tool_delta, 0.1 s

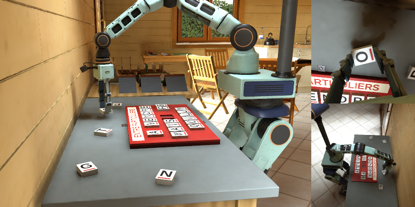R -221 316 1290, 1 100 0, -49 0 87, 53. Base. Camera 359, 0 23 97, 100 0 0

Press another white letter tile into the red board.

R483480484500500521491 B500500500
